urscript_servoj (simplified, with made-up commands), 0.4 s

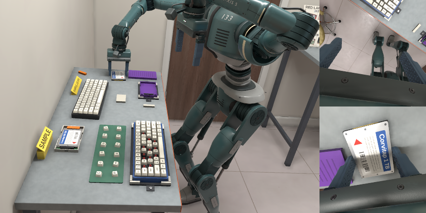R joints 89 56 -109 101 -95 71 -30, 450 -287 16, 1 -1 -100, 97 -23 1, 69. L joints 133 56 -106 105 118 -103 49, 398 267 326, 0 0 -100, 0 -100 0, 110. Torso joints 409. Base. Camera 867 1066 667, -38 -77 -50, -92 39 9
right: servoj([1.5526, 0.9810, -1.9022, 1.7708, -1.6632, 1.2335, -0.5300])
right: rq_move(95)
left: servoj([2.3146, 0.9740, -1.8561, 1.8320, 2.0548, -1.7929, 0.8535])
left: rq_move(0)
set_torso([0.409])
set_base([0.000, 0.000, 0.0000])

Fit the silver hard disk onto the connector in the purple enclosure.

right: servoj([1.5893, 0.9948, -1.8816, 1.7998, -1.6405, 1.2805, -0.5237])
right: rq_move(118)
left: servoj([2.3150, 0.9751, -1.8560, 1.8331, 2.0547, -1.7930, 0.8535])
